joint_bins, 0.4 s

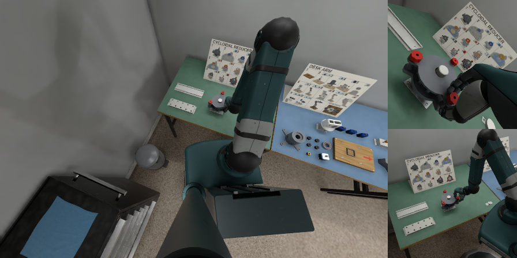R joints 15 46 138 -41 0, 451 -86 130, 1 -1 -100, 97 -25 1, 34, tips 16 25 124, 21 70 125, 5 78 127. Torso joints 801. Base. Camera -3 171 926, 36 -3 -93, -7 -100 0

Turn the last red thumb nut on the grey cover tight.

136 130 111 144 129 73 128 128 128 128 126 128 128 125 127 128 128 128 128
